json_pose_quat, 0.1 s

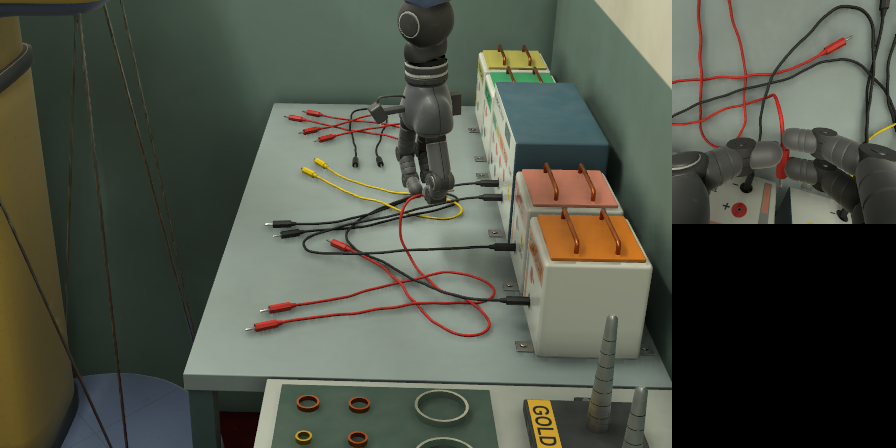R 678 -385 107, 5 3 -100, -29 96 1, 0, tips 0 -13 158, 15 8 159, -15 12 159. Base. Camera 604 -1704 682, -4 90 -43, 100 5 0
{"arm": {"position": [0.678, -0.385, 0.107], "rotation": [0.026, -0.146, 0.989, 0.009], "gripper": 0.000, "thumb": [0.000, -0.013, 0.158], "index": [0.015, 0.008, 0.159], "middle": [-0.015, 0.012, 0.159]}, "base": [0.000, 0.000, 0.000]}

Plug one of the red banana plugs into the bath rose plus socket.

{"arm": {"position": [0.718, -0.402, 0.095], "rotation": [0.029, -0.020, 0.999, 0.001], "thumb": [0.000, 0.007, 0.143], "index": [0.015, -0.010, 0.148], "middle": [-0.015, -0.006, 0.149]}}
